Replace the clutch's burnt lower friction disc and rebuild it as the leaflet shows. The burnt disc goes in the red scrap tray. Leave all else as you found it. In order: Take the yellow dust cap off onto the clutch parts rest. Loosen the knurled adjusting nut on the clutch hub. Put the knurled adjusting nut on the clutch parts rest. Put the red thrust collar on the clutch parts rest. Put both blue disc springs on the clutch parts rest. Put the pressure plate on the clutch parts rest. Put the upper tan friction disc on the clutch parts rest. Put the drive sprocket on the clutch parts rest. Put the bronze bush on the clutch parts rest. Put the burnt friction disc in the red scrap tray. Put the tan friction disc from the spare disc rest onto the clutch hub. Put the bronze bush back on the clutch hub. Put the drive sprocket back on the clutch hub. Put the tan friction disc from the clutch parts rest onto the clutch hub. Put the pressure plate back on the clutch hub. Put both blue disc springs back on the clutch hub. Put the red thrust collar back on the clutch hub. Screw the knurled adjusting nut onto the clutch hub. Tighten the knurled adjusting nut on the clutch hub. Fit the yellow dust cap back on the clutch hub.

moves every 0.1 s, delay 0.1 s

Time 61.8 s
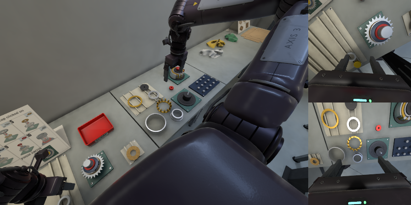C552 R524600370500600500575500566110e573509317 L412633252500600500600500506062e377540192

L525486535e508479552
L524494534e510491549
L520507527e508502539
L513517517
L506525507
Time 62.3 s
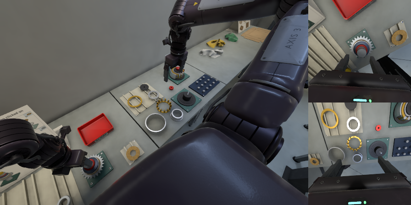C552 R524600370500600500576500566110e573509316 L423633268500600500600500506062e381536214

L501527500
L500522498
L500515499500500500460
L500508499500500500460
L500503499500500500460
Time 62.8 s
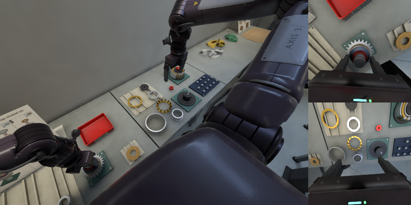C552 R524600370500600500575500566110e573509316 L424644269500600500600500506062e381542218

hold
L500500498501500500460
L500500498501500500460
L500500498500500500490
L500500498500500500490
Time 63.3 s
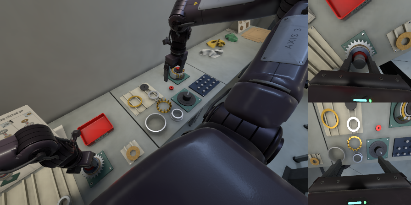C552 R524600370500600500575500566110e573509316 L424644268500600500600500506044e381542218

L500500498500500500490
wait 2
L500494498
L500487498
L500477498e501485497
L499469498
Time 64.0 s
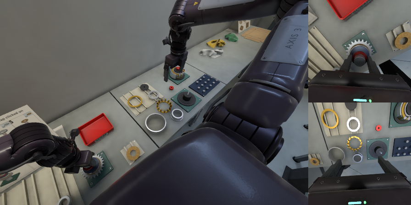C552 R524600370500600500575500566110e573509316 L424639268500600500600500506044e381539216

L493471493
L485478488
L473490481
L464502475
L461513473e494507461
